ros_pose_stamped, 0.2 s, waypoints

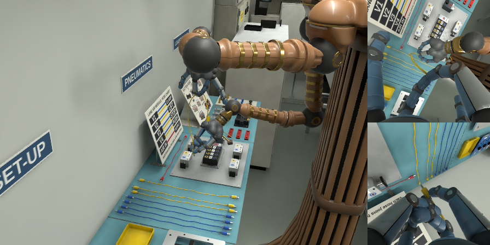R 562 10 201, 55 50 -67, 55 38 74, 0, tips 0 21 145, 13 0 179, 0 -22 111, -14 -1 180. L 535 25 506, 1 -28 -96, -31 -91 26, 0, tips 0 7 164, 115 0 177, 0 -7 163, -116 0 177. Base. Camera 252 1447 1071, 22 -87 -44, -97 -26 2
right_pose: {position: {x: 0.5621, y: 0.0097, z: 0.2009}, orientation: {x: 0.408, y: 0.817, z: 0.378, w: 0.151}}
right_gripper: {position: 0.0000}
right_thumb: {thumb_x: 0.0000, thumb_y: 0.0208, thumb_z: 0.1451}
right_index: {index_x: 0.0133, index_y: -0.0004, index_z: 0.1795}
right_middle: {middle_x: 0.0000, middle_y: -0.0224, middle_z: 0.1110}
right_ring: {ring_x: -0.0135, ring_y: -0.0005, ring_z: 0.1796}
left_pose: {position: {x: 0.5352, y: 0.0248, z: 0.5059}, orientation: {x: 0.978, y: -0.157, z: 0.025, w: 0.138}}
left_gripper: {position: 0.0000}
left_thumb: {thumb_x: 0.0000, thumb_y: 0.0075, thumb_z: 0.1639}
left_index: {index_x: 0.1155, index_y: 0.0000, index_z: 0.1770}
left_middle: {middle_x: -0.0002, middle_y: -0.0067, middle_z: 0.1634}
left_ring: {ring_x: -0.1159, ring_y: 0.0000, ring_z: 0.1770}
base: {forward: 0.0000, left: 0.0000, turn_left: 0.000}

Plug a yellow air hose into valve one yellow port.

right_pose: {position: {x: 0.5515, y: -0.0429, z: 0.2065}, orientation: {x: 0.367, y: 0.830, z: 0.394, w: 0.144}}
right_thumb: {thumb_x: 0.0000, thumb_y: 0.0346, thumb_z: 0.1234}
right_index: {index_x: -0.0044, index_y: 0.0004, index_z: 0.1687}
right_middle: {middle_x: 0.0000, middle_y: -0.0253, middle_z: 0.1144}
right_ring: {ring_x: 0.0042, ring_y: 0.0003, ring_z: 0.1688}
left_pose: {position: {x: 0.5257, y: -0.0241, z: 0.5124}, orientation: {x: 0.973, y: -0.160, z: 0.025, w: 0.165}}
left_gripper: {position: 0.0002}
left_thumb: {thumb_x: 0.0000, thumb_y: -0.0134, thumb_z: 0.1434}
left_index: {index_x: 0.1158, index_y: 0.0000, index_z: 0.1766}
left_middle: {middle_x: 0.0000, middle_y: 0.0233, middle_z: 0.1313}
left_ring: {ring_x: -0.1158, ring_y: 0.0000, ring_z: 0.1770}
base: {forward: -0.0001, left: -0.0001, turn_left: 0.000}
